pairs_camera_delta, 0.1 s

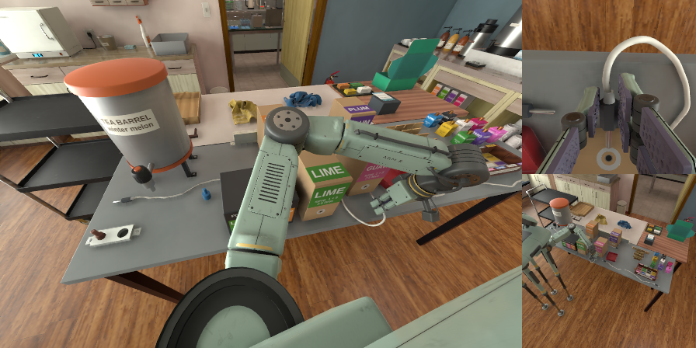R 395 105 570, -5 49 87, -97 17 -15, 17. Base. Camera 1338, 0 -68 -74

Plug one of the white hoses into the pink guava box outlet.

position x=-3 y=-11 z=+13 rotation rx=-0.1 ry=-0.2 rz=-0.2 grip=-5
